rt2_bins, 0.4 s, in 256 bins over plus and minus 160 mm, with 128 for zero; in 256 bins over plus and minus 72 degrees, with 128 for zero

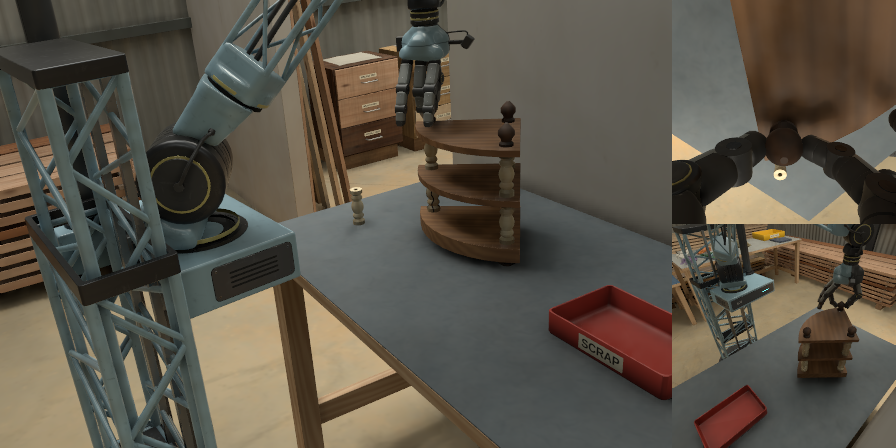R 687 151 299, 0 0 -100, -86 -51 0, 25, tips 0 -25 175, 30 95 176, 0 23 177, -30 96 176. Base. Camera -301 -1013 684, 48 78 -39, 82 -56 -10

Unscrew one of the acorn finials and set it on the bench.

0 128 128 135 128 128 128 238 128 128 128 128 128 128 128 128 128 128 128 128 128 128 128
